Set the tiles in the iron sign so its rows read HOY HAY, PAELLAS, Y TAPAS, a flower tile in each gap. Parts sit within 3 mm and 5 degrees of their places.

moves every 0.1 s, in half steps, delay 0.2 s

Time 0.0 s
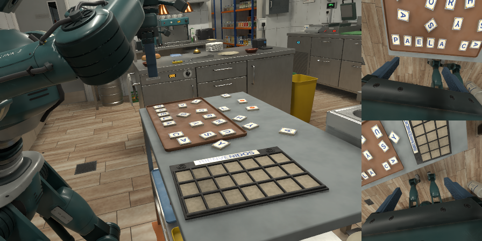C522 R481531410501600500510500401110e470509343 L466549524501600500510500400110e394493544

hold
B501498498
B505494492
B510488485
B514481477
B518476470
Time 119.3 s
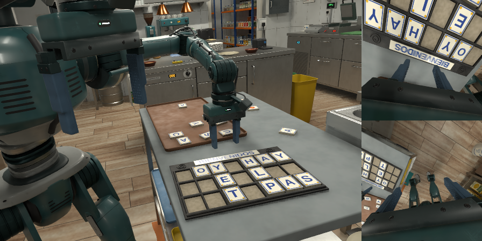C522 R473531333501600499441500420110e420509291 L527592430501600499406501467060e496523501

L510500632502488500500
L510500634502488500500e407520550
L509502628502490500500
L510504618500490500500
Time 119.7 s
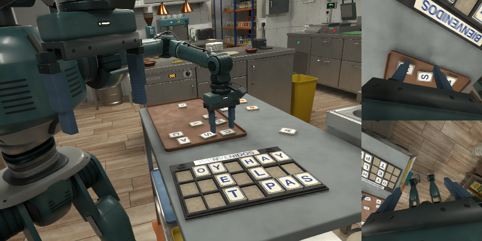C522 R473531333501600499441500420110e420509291 L529592458501600499408500460060e477526515

L507508602500492502500
L506512582502494500500
L505514564502494500500
L504514546
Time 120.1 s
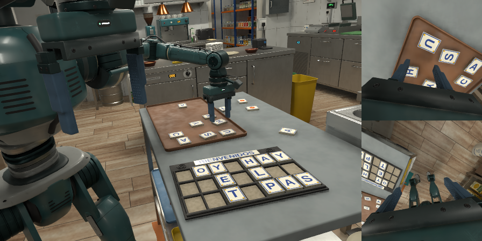C522 R473531333501600499441500420110e420509291 L531593483500600499411500454060e465527519

L503510530
L501508518500498500500
L499506508
hold
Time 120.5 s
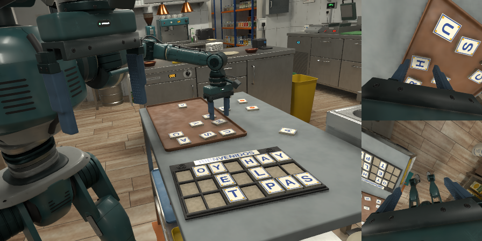C522 R473531333501600499441500420110e420509291 L531596490500600499412500452060e463527520

hold
hold
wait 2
L500508500502500500500e498506500
L500516502
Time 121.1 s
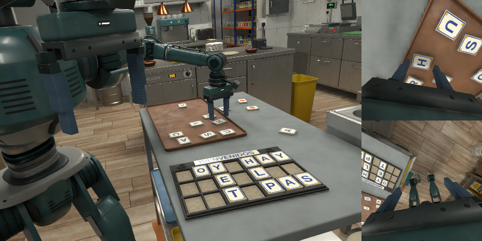C522 R473531333501600499441500420110e420509291 L531596491500600499413500451060e463527520

L500520502
L498518502
L498514500
L500508500
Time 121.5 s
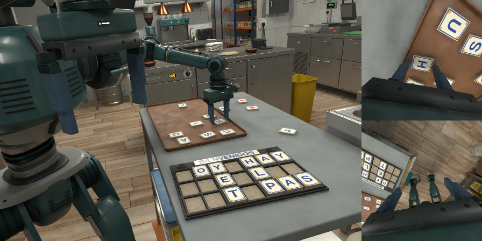C522 R473531333501600499441500420110e420509291 L531600491500600500413500451060e464528520

L500504500
hold
hold
L500500500500500500460
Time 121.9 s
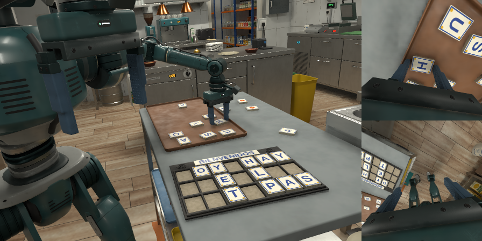C522 R473531333501600499441500420110e420509291 L531601491500600500413500451060e464528520

L500500500500500500460
L500500500500500500460
L500500500500500500460
L500498500500500500490
L500488500500500500490
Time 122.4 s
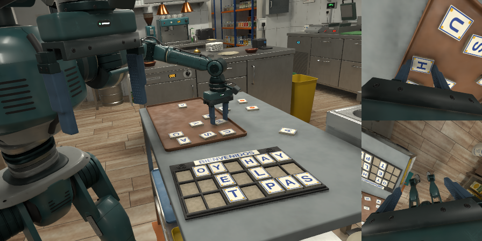C522 R473531333501600499441500420110e420509291 L531601491500600500413500451051e464528520

L500478498500500500490
L496470490500496500500
L492468477500492500500
L485472458500484500500
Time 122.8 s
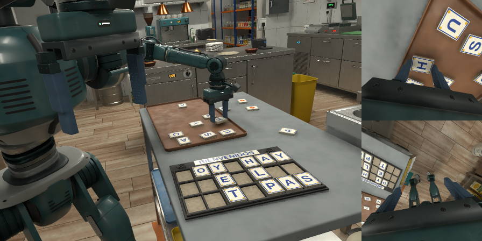C522 R473531333501600499441500420110e420509291 L531597490500600500413500450051e463528520

L476480441500476500500e500504500
L468486420500468500500e512506496
L462494405500464500500e519506495
L458498391500458500500
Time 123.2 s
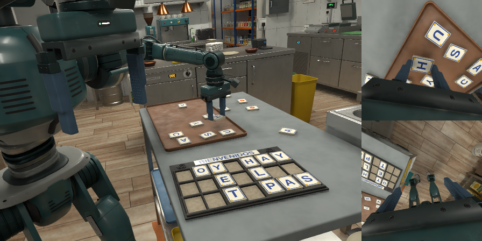C522 R473531333501600499441500420110e420509291 L526592479500600501423501437051e464528520

L454500384498454500500
L452500382498454500500
L452500380498452500500
L452502382498452500500
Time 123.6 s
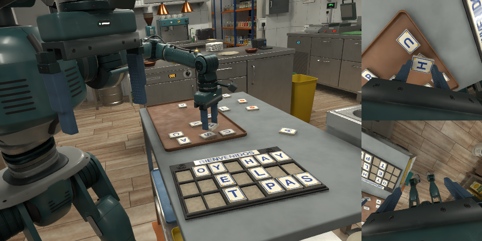C522 R473531333501600499441500420110e420509291 L515592452501600501449501414051e474527516

L452502380498452500500
L452500382500454500500
L452500382500454500500e609484403
Re500498500 L455502390498456500500e598482392
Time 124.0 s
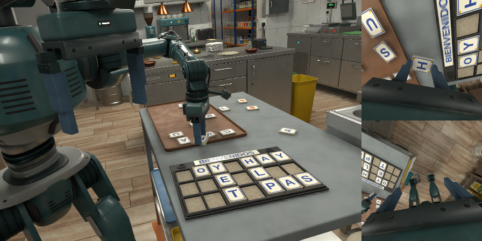C522 R473531333501600499441500420110e420509291 L506592431501600501477501403051e494524503

L461506401498460500500e580484395
L468510420500466500500e561492403
L475512433500472500500
L482512450498480500500
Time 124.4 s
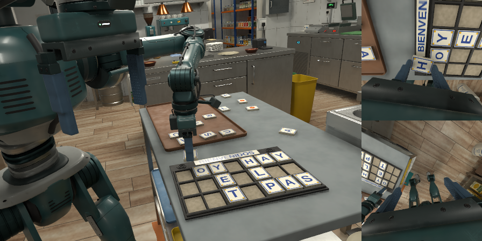C522 R473531333501600499441500420110e420509291 L497594408501600501508501400051e512521481

L486510466498486500500
L492508479500492500500
L496506488500496500500
hold
